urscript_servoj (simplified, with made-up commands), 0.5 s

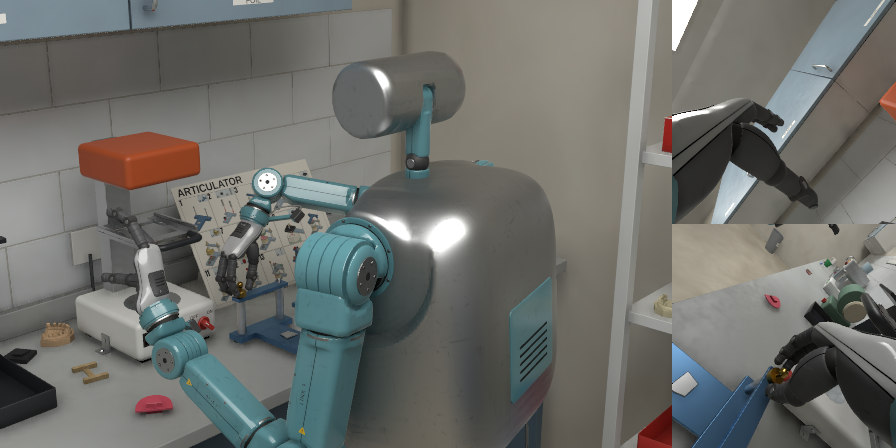R joints 67 35 -55 73 93 -78 -53, 542 -182 1023, 0 0 -100, 16 99 0, 29, tips 15 25 125, 24 69 125, 6 69 125. L joints 4 7 -2 119 2 21 -1, 497 217 1236, 97 -6 22, 23 8 -97, 96, tips 15 12 123, 21 -106 124, 4 -106 125. Torso joints 384. Base. Camera -610 1304 1735, 50 -81 -29, -85 -52 -1
right: servoj([1.1750, 0.6175, -0.9563, 1.2698, 1.6238, -1.3531, -0.9298])
right: rq_move(177)
right: set_thumb([0.015, 0.025, 0.125])
right: set_index([0.024, 0.069, 0.125])
right: set_middle([0.006, 0.069, 0.125])
left: servoj([0.0749, 0.1171, -0.0355, 2.0793, 0.0379, 0.3680, -0.0182])
left: rq_move(0)
left: set_thumb([0.015, 0.012, 0.123])
left: set_index([0.021, -0.106, 0.124])
left: set_middle([0.004, -0.106, 0.125])
set_torso([0.384])
set_base([0.000, 0.000, 0.0000])

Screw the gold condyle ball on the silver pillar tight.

right: servoj([1.2477, 0.4929, -0.9732, 1.0198, 1.6906, -1.5524, -1.3211])
right: rq_move(176)
left: servoj([0.0749, 0.1182, -0.0356, 2.0792, 0.0381, 0.3684, -0.0176])
set_base([0.000, 0.000, -0.0002])
